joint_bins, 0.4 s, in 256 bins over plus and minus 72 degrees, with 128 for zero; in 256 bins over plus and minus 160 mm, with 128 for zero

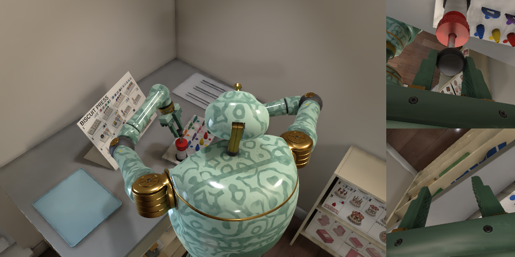R joints 83 53 -104 121 97 -88 94, 365 -225 105, 1 0 -100, -6 100 0, 58. L joints 71 12 -62 73 130 -125 -38, 464 15 204, -32 -28 -91, 66 -75 0, 36. Torso joints 419. Base. Camera -416 314 1215, 63 -26 -73, -37 -93 2

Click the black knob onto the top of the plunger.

128 128 128 128 128 128 128 134 128 128 126 133 125 129 131 67 128 128 128 128
